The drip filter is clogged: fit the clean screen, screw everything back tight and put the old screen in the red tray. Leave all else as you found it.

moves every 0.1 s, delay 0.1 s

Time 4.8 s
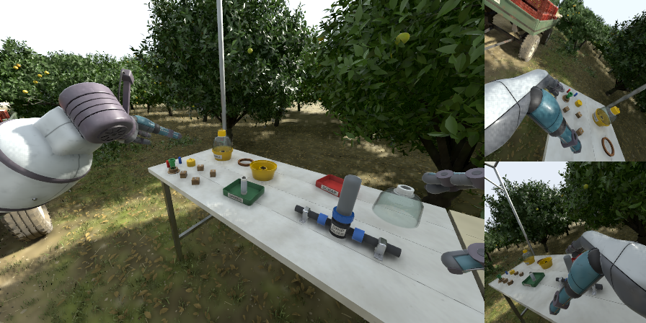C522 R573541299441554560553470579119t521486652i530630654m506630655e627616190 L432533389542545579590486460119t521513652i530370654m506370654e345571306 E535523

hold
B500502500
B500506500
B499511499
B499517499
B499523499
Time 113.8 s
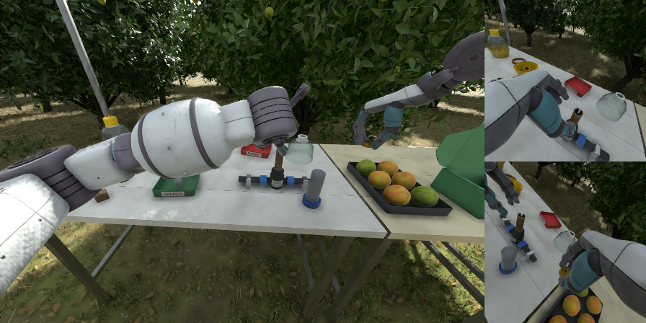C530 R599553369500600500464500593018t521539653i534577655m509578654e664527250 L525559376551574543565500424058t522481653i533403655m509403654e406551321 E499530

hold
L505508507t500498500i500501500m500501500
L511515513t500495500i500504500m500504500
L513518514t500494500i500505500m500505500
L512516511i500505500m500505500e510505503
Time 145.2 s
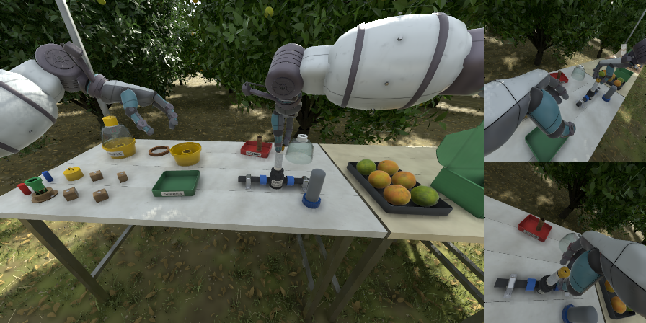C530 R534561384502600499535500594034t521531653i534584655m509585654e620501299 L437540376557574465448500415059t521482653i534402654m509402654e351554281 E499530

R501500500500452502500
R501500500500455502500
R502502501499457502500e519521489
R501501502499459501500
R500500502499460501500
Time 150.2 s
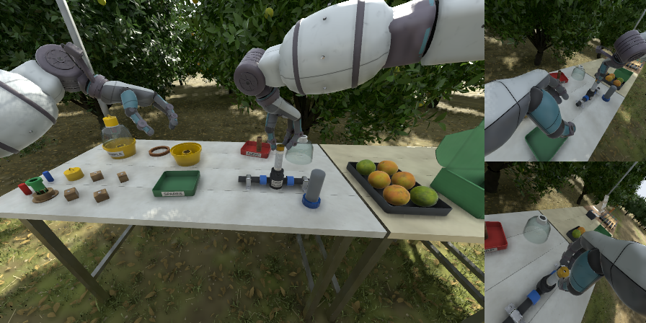C530 R534561384500600500592500540033t521531653i534585655m509585654e596486306 L437540376558574465448500415059t521482653i534402654m509402654e352554281 E499530

R501501500500445501500e567551486
R502501500500445501500
R503501500500447501500
R502500500500449501500
R501500500500452502500e536525478
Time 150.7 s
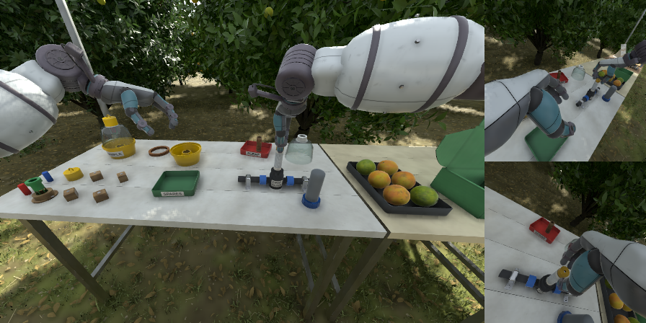C530 R534561384502600499518500598033t521531653i533585655m509585655e625503297 L437540376557574465448500415059t521482653i534402654m509402654e351554281 E499530

R501501501500455502500
R501501501500457502500
R502501501499459501500
R501500501499460501500e506519500
R500500502499461501500
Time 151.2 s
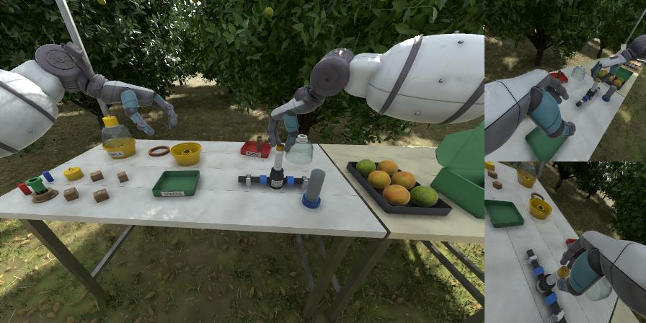C530 R535561384502600501443500582033t521531653i533585655m509585655e637515290 L437540376557574465448500415059t521482653i534402654m509402654e351554281 E499530

R500501502498461501500
R500501501498460501500e488520517
R500501501498458501500
R499501501498455501500e475514525
R498501501498459500500t500503500i500496500m500497500
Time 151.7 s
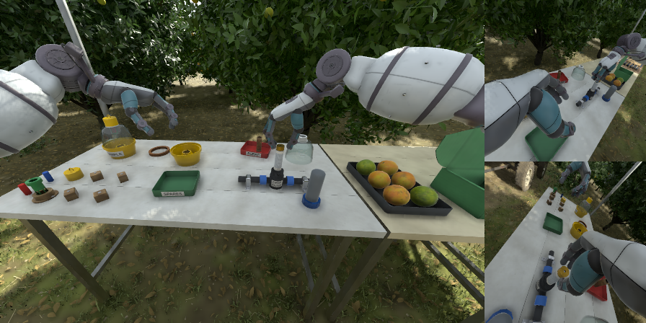C530 R535561384500600501403500523033t521531653i533585655m509585655e633524296 L437540376557574465448500415059t521482653i534402654m509402654e351554281 E499530

R498500501498474500500t500506500i500494500m500494500
Rt500509500i500494500m500491500
R501500499499500500500t500504500i500494500m500495500
R501500499500510500500t500498500i500497500m500495500
R500501499500527500500t501504499i500496499m500498499e519493484
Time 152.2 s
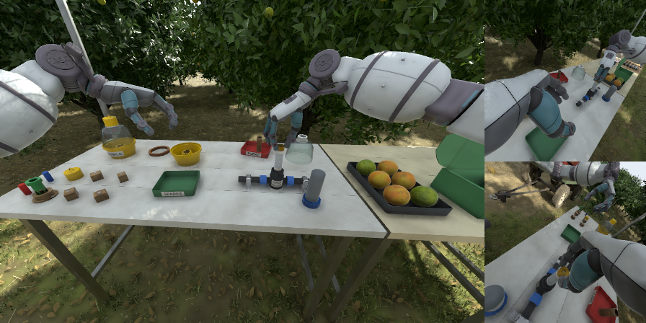C530 R535561384500600501400500493022t521537653i534579655m509578655e626527303 L437540376557574465448500415059t521482653i534402654m509402654e352554281 E499530

R500501499500541500500t502512497i499494498m500495498
R501500499500544501500t502519495i499492497m499494497e526483473
R501499499500542501500m499494497
R500499499501541501500t503518495i498491497m499492497
R500500499501540501500i498490497m500492497e508480486
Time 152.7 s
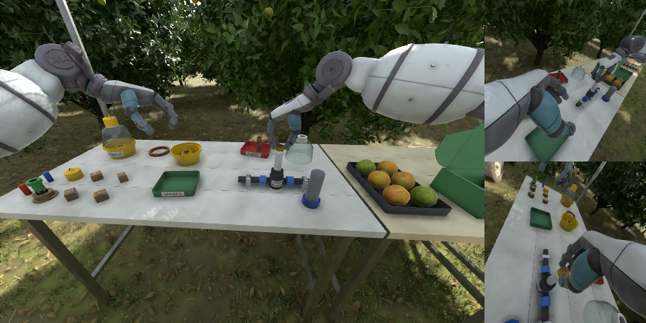C530 R535562384501600499418501558018t521539653i534578655m508577654e635521293 L437540376557574465448500415059t521482653i534402654m509402654e351554281 E499530

R499499499501539501500
R499499499501539500500e498490499
R499499499501541500500e493509510
R499499499501543500500e488512516
R499499499501546500500
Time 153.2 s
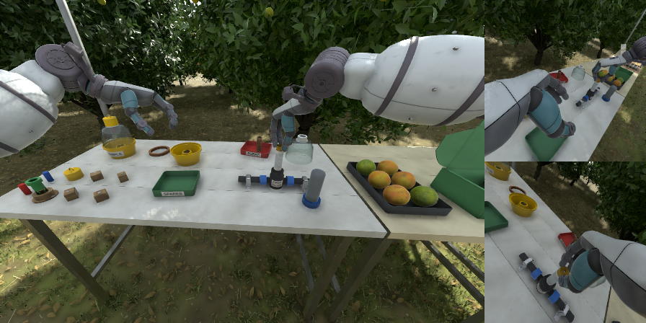C530 R535561384500600499476500597018t521539653i534578655m509576654e636515291 L437540376557574465448500415059t521482653i534402654m509402654e352554281 E499530

R498499499501550500500e469484523
R498499500500554500500
R498499500500555499500e453481530
R498499500500556499500e449483530
R497499500500556499500e444466523
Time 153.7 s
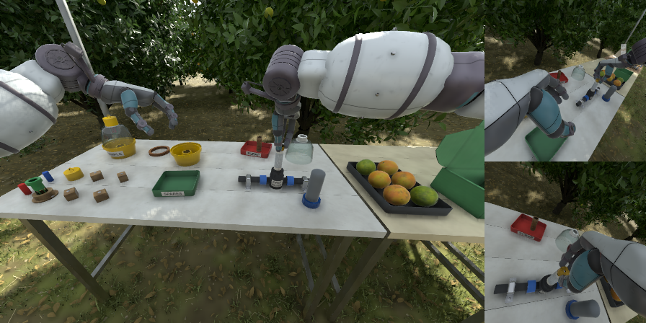C530 R534561383499600500562501578018t521539653i534578655m509576654e620511303 L437540376557574465448500415059t521482653i534402654m509402654e352554281 E499530

R498500501500556499500e440456517
R498499501500556498500e437450510
R499499501499557499500e441463509
R500499501499557499500e446474508
R500499501500542499500e460484506
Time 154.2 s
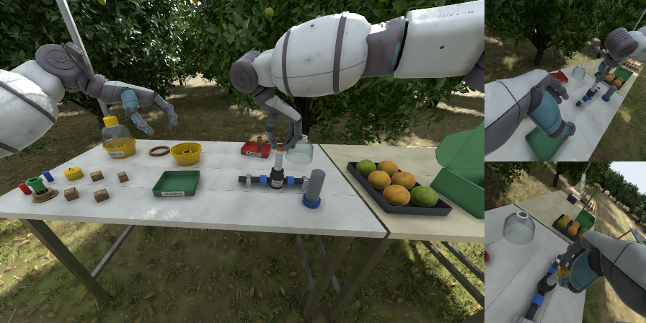C530 R534562384499600500599501489018t521539653i534578655m509576654e593493311 L437540376557574465448500415059t521482653i534402654m509402654e352554281 E499530

R500499501500521499500
hold
hold
Rt502511498i498492498m500496499
R500499500500502500500t501505499i499496499m500498499
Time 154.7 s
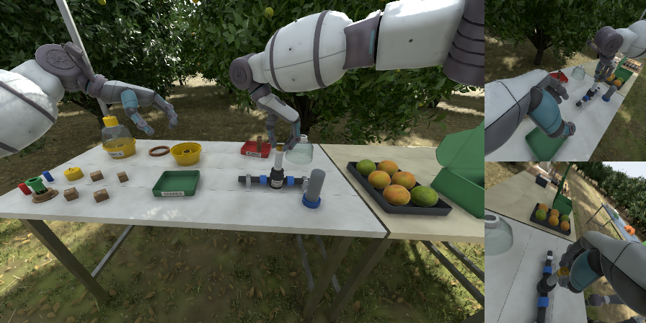C530 R534561384500600500593500462018t521539653i534578655m509576654e583489313 L437540376557574465448500415059t521482653i534402654m509402654e352554281 E499530

R500499500500503500500t500501500i501500500m500499500
R500500500500501500500t500500499i500501500m500500499
R500500500500494500500m500501500
R501500500500476500500t500499500i499501500e511491492
R501500500500457500500i500502500m500502500
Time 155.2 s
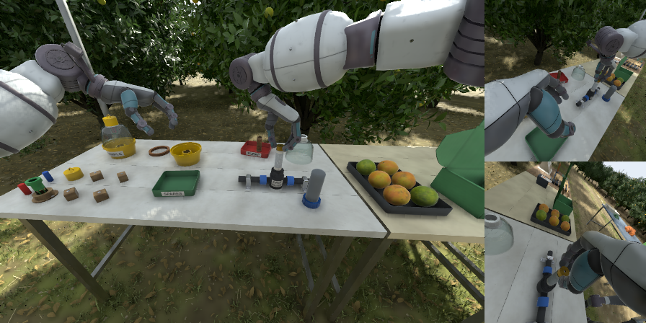C530 R534561384500600500594500467022t521537653i534579655m509578654e583489313 L437540376557574465448500415059t521482653i534402654m509402654e352554281 E499530

R501499499500447500500t500495500i500505499m500506499e535487480
R501499498500444500500t501494500m500508500
R501500498501444500500t501496500e555511481
R500501499501444500500m500502500e565537486
R501501500500445501500i499501500m500499500e567551486
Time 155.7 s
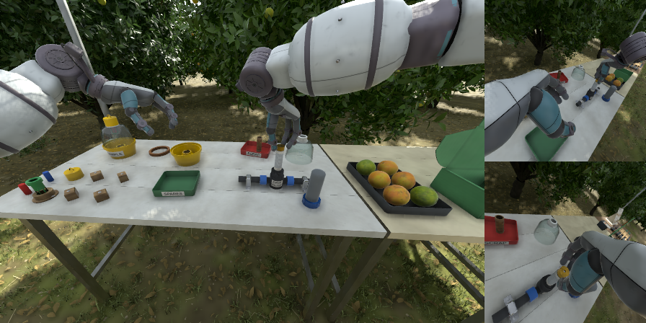C530 R534561384501600500582500558034t521531653i534584654m509586654e601486304 L437540376558574465448500415059t521482653i534402654m509402654e352554281 E499530

R502501500500445501500e563555483
R503500500500447501500
R502500500500449501500
R501500500500452502500
R501500501500455502500e528523482
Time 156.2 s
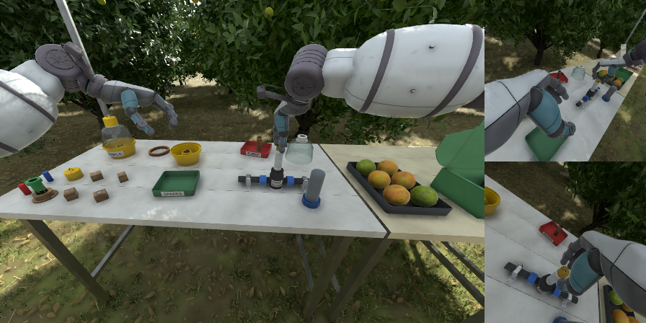C530 R534561384502600500500500600034t521531653i533585654m509585654e629508295 L437540376557574465448500415059t521482653i534402654m509402654e351554281 E499530

R502501501500457502500
R501500501499459501500
R501501501499460501500
R500500502499460501500e500518505
R500501502499460501500
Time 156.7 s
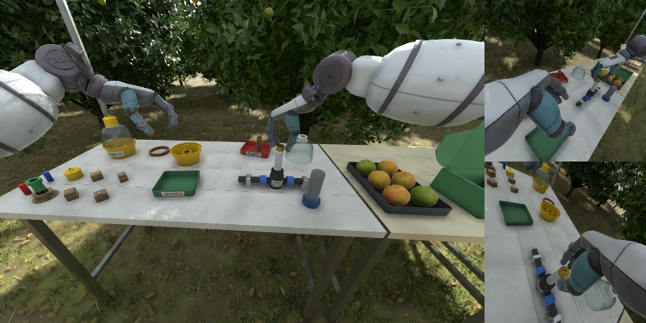C530 R535561384501600501432501573034t521531653i533585654m509585654e637519291 L437540376557574465448500415059t521482653i534402654m509402654e352554281 E499530

R499500501499460501500
R499502501498458501500e481516521
R500501502498455500500
R499500501498459500500t500503500i500499500m500498500
R498501500498474500500t500506500i500495500m500494500
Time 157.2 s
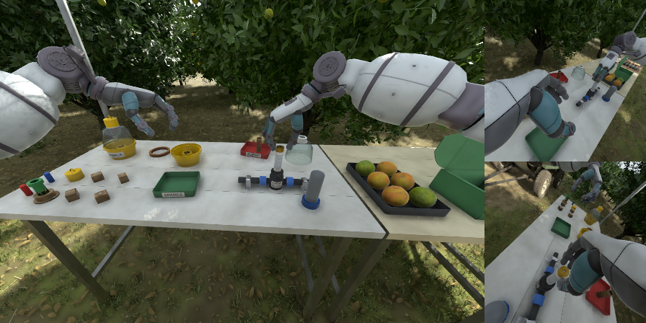C530 R535562385500600501400500506034t521531653i533585654m509585654e630528300 L437542376557574465448500415059t521482653i534402654m509402654e351554281 E499530

R499500500499490500500t500509500i500492500m500491500
R500500500499500500500t500504500i500491500m500495500
R501499499499510500500t500498500i500496500m500495500
R500500499500527500500t501505498i500499499m500499499e520490483
R501500499500541500500t502513497i499497499m500496498
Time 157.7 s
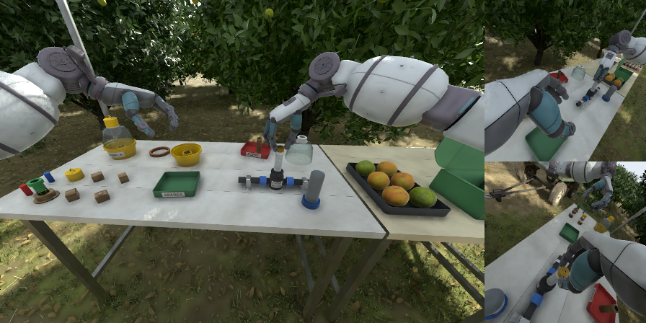C530 R535562385500600500400500501023t521535653i534578655m509577655e626530303 L437541376557574465448500415059t521482653i534402654m509402654e352554281 E499530

R501499498500545501500t502519495i499495498m500495497
R500498498501542501500i499494498m500493497e520481477
R499499498502540501500i499492498m500492497
R499499499501540501500i499491498
R499499499501540501500e503480491
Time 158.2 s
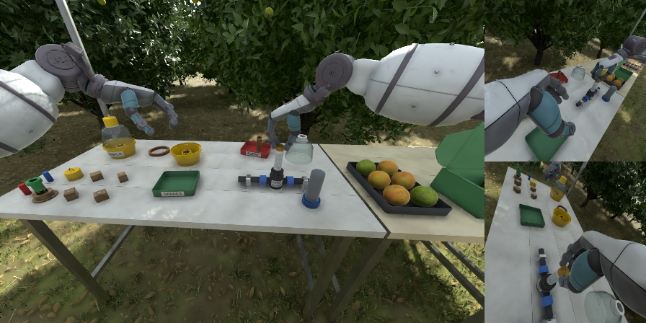C530 R535562384501600500427501569019t521539653i534579654m509577654e637521292 L437540376557574465448500415059t521482653i534402654m509402654e352554281 E499530

R499499499501541501500t503516496e497487499
R499499499501543500500e492499508
R498499499501545500500
R498499499501548500500
R498499500501551500500
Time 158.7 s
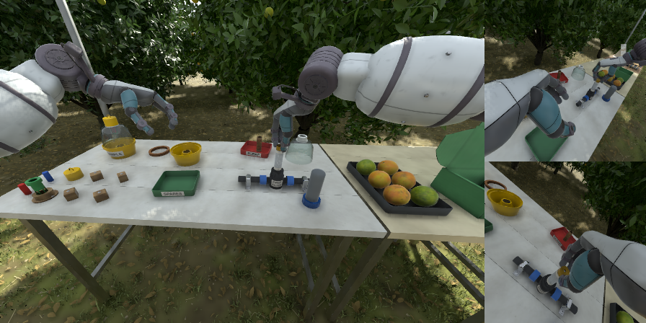C530 R535562384499600499495501600019t521539653i534578655m509577654e634516293 L437540376557574465448500415059t521482653i534402654m509402654e351554281 E499530

R498499500500554499500e457478528
R498499500500555499500
R498499501500556499500e448484530
R498499501500556499500e444472524
R498499501500556498500e440457516
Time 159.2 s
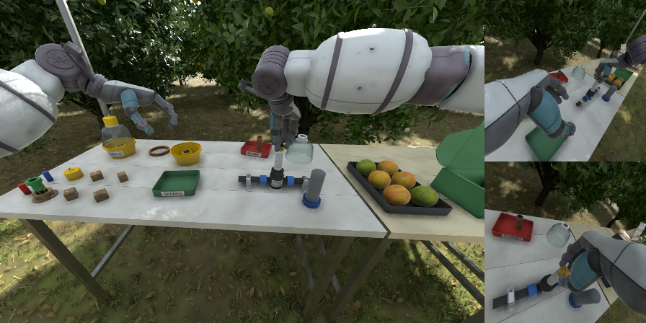C530 R534562383498600500579502561019t521539653i534578655m509577654e615508306 L437540376557574465448500415059t521482653i534402654m509402654e352554281 E499530

R499499501500556498500t504516495e439456511
R499499501499556499500e440465510
R500499501499555499500e446473507
R500499501500539499500
R500498501500517499500
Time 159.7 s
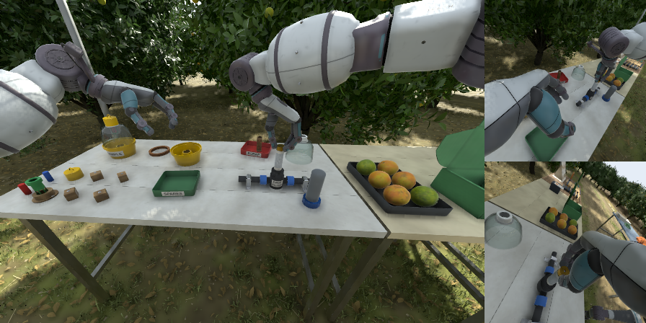C530 R534562384499600500595501469019t522539653i534578655m509577654e587490312 L437540376557574465448500415059t521482653i534402654m509402654e352554281 E499530

Re494498501
hold
hold
R501499501500503500500t503514496i498493497m499493497
R501499501500504500500t501506499i499497499m500497499
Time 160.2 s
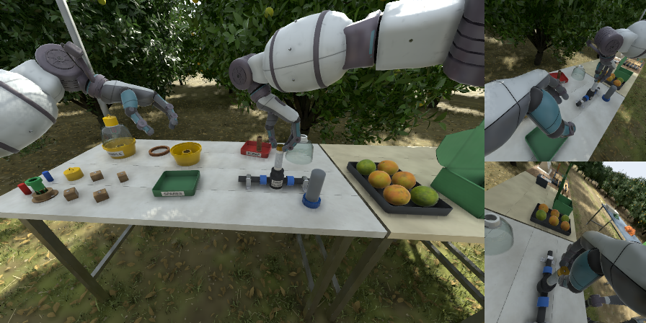C530 R534561384500600500593500462019t522539653i534578655m509577654e583489313 L437540376557574465448500415059t521482653i534402654m509402654e352554281 E499530

R501499500500501500500t500499500i500501500m501500500
R500499500500494500500m500501500
R500499500500476500500i500501500m500501500
R501500500500457500500t500500499i500501500m500501500e524488486
R501500499500447500500t500498500i500502500m500502500
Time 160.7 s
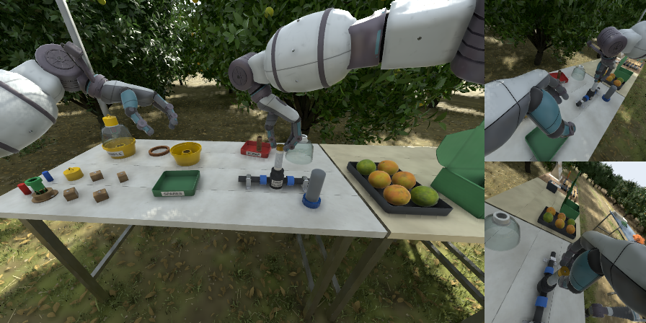C530 R534561384500600500598500482023t521537653i534580655m509579655e585488312 L437540376557574465448500415059t521482653i534402654m509402654e352554281 E499530

R501499498500445500500t500494500i500505500m500506499e543492478
R501500498500444500500t500494500m500507499e554511481
R500500499500444500500t500497500m500504500e565536485
R502501500500445501500e568550485
R503501501500445501500
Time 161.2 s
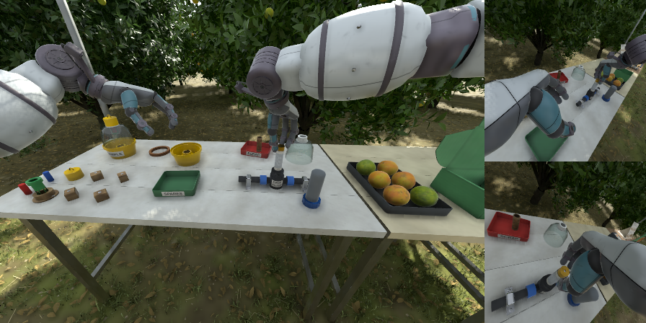C530 R534561384501600499568500573034t521531653i534585655m509585654e608491303 L437540376558574465448500415059t521482653i534402654m509402654e352554281 E499530

R502500500500447502500
R501500499500449502500e544525474
R501500500500453502500
R501501501500456502500
R501501501500459502500e518521490
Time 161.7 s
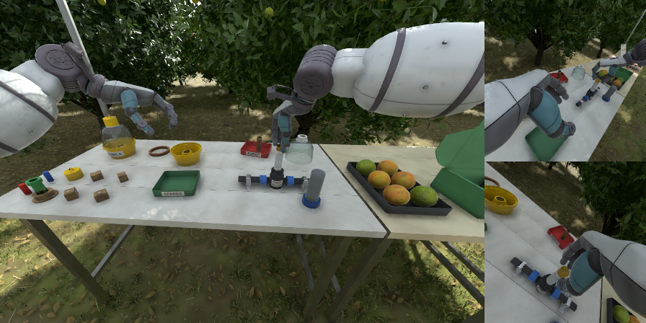C530 R535561384502600500484500599034t521531653i534585655m509585654e632507292 L437540376557574465448500415059t521482653i534402654m509402654e352554281 E499530

R501501501499461502500
R501500501499461501500
R501501501499461501500e501518505
R500501502499461501500
R499500502499461501500
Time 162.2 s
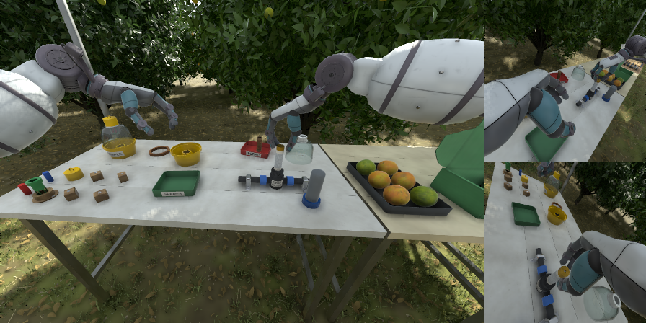C530 R535562384501600501423500564034t521531653i534585655m509585654e637517290 L437540376557574465448500415059t521482653i534402654m509402654e352554281 E499530

R499501501498459501500
R499501501498456500500e475518527
R499501501498457500500t500502500i500498500m500498500 Le499500499
R499500501498471500500t500506500i500494500m500495500
R499497500498487500500t500509500i500491500m500492500
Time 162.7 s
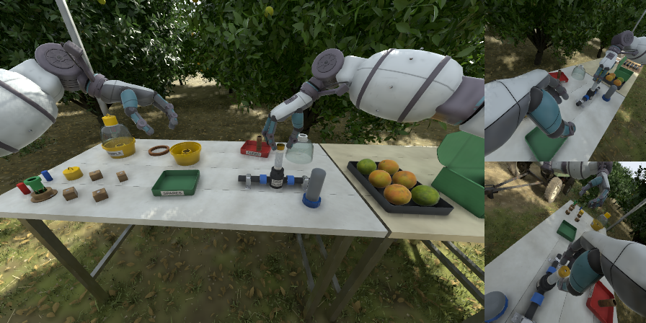C530 R535561384500600501400500496032t521532653i534584655m509584654e628526300 L437540376557574465448500415059t521482653i534402654m509402654e352554281 E499530

R500501498498498500500t500504500i500495500m500495500
R500500500499507500500t500498500i500497500m500495500
R500501500500524500500t501503499i499497499m500498499
R500500499500540500500t502511497i499495498m500496498e528488475
R501499498501545501500t502517495i498491497m499494497
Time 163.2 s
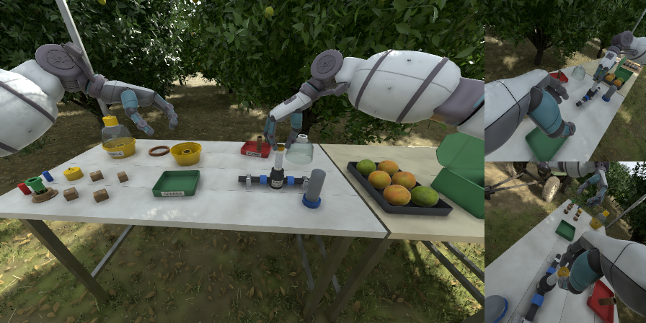C530 R535562384501600500401501513022t521536653i534578655m509577654e628526301 L437540376557574465448500415059t521482653i534402654m509402654e352553281 E499530

R501499498501542501500t502517495
R500499499501540501500t503516496i498490497m499493497e514480481
R499499499501540501500t503515496m500493497
R499498499501539501500
R500499499501539501500e498488498
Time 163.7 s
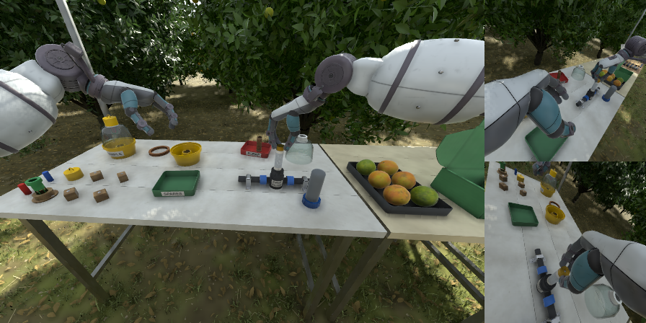C530 R535562384500600500436500577019t520538652i534578654m509576654e637516290 L437540376558574465448500415059t521482653i534402654m509402654e351553281 E499530

R499499499501540500500e494502507
R499498499501542500500e488509515
R499498499500545500500
R499498499500549500500
R498498499500552499500e461481527
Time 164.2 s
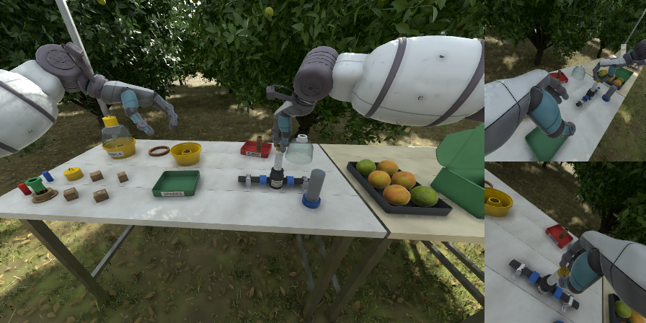C530 R535562383499600499506501600019t520538652i534578654m509577654e633516294 L437540376557574465448500415059t521482653i534402654m509402654e351553281 E499530

R498498500500554499500
R498498500500555498500e449484531
R498499500500556498500e444472526
R498499500499556498500e440457518
R498498500499556499500e440453511
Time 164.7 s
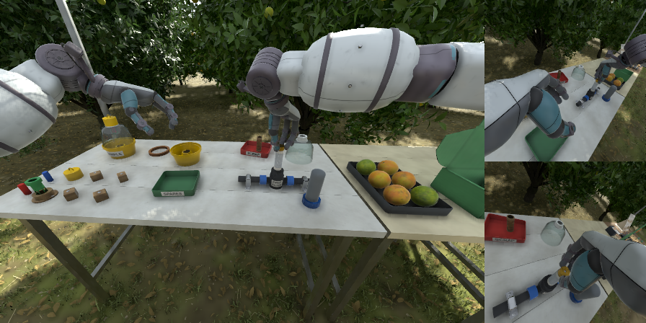C530 R534562384498600501586501551019t520538652i534577654m509576653e611506308 L437540376557574465448500415059t521482653i534402654m509402654e351553281 E499530

R499499501499556499500e440460509
R499499501499556499500e443469507
R499498501499546499500e458485507
R499498501499525499500
R500498500t505515496
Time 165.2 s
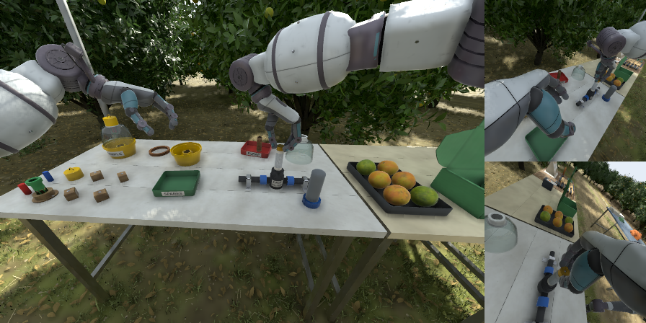C530 R534562384500600501593500464019t519538652i534577654m509577654e585489313 L437540376557574465448500415059t521482653i534402654m509402654e352553281 E499530

hold
hold
R500499500499502500500t502509498i499495499m500497499
R500499500500503500500t499501500i500499500m500499500
R500499500500501500500t499500500i500501500m500501500
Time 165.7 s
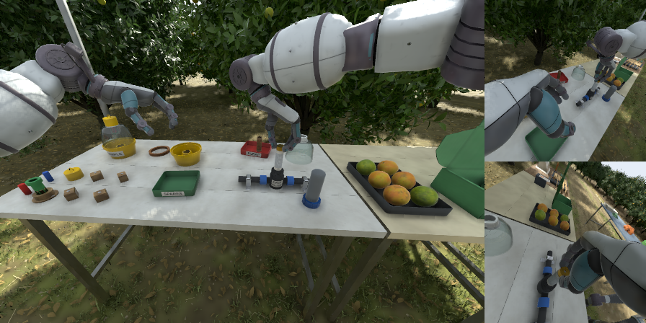C530 R534562384500600500592500460020t520538653i534578655m509577654e583490313 L437540376557574465448500415059t521482653i534402654m509402654e351553281 E499530

R500499500500494500500t500499500
R500499500499475500500i500501500m500501500e512492492
R500500499499457500500t500499500m500501500
R500499498500447500500t500496500i500504500m500505500e535487480
R501500498500445500500t501495500i500505500m500506500
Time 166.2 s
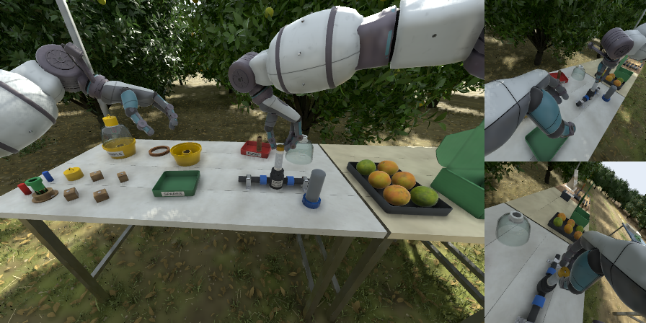C530 R534562384500600499600500501024t519535653i534580655m509579654e588487311 L437540376558574465448500415059t521482653i534402654m509402654e352553281 E499530

R501500499500444500500t502497500e554509480
R500501499500444501500e564533484
R501501500500445501500e566548485
R503501500500446501500
R503500500500447501500
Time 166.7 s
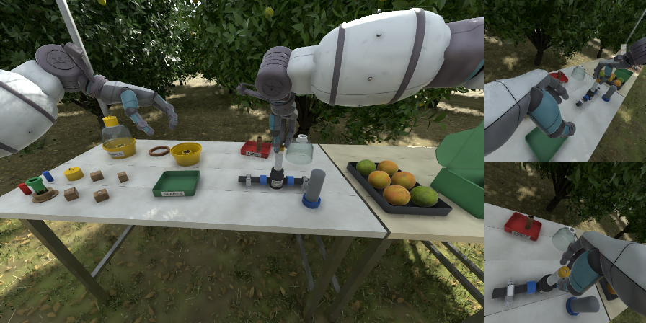C530 R534562384502600499553500585033t521532653i534584655m509585654e614496301 L437540376557574465448500415059t521482653i534402654m509402654e351553281 E499530

R501499499500448502500
R501500500500452502500e536525478
R501501501500457502500
R501501501499459502500
R501501501499460502500t501500500e514520493
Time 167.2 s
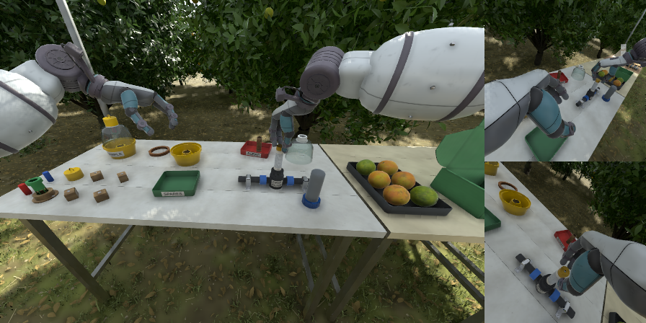C530 R535561384502600501470500595033t521532653i534584655m509585654e634510291 L437540376557574465448500415059t521482653i534402654m509402654e351553281 E499530

R501501501499462501500
R500501501499462501500
R499500502499461501500
R500501502498461501500e490520515
R500501502498459501500
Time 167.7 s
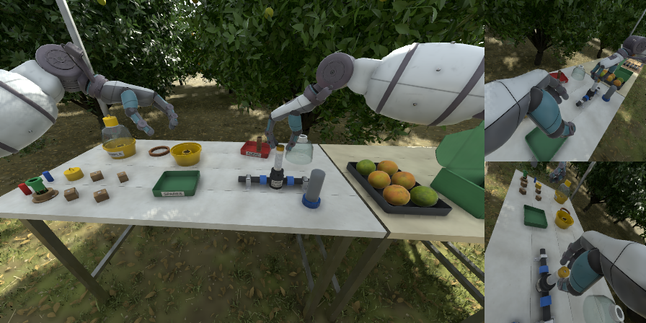C530 R535561384501600502415500553033t522532653i534584655m509585654e637520292 L437540376557574465448500415059t521482653i534402654m509402654e351553281 E499530

R499501501498456500500e475515526
R498501501498457500500t500501500i500497500m500498500
R498500501498471500500t500505500i500494500m500495500
R499501500498487500500t500508500m500492500
R500500499499498500500t500509500i500494499m500496500
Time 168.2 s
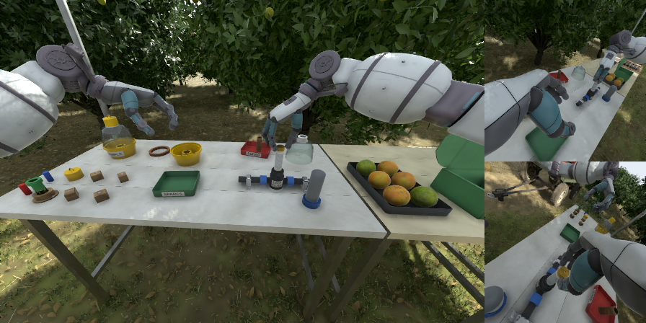C530 R535562385500600501400500492027t522534653i534580655m509582654e626528303 L437541376557574465448500415059t521482653i534402654m509402654e352553281 E499530

R501500499499507500500t500498500i500495500m500495500e505495495
R500500499499524500500t500502499i499497499m500499499
R500500499500539500500t501509497i499495498m500496498
R501500499501544501500t502516495i498493497m500494497e527485473 Le499500500
R501499499501543501500t503517496i499492498m500494498 Le500503501
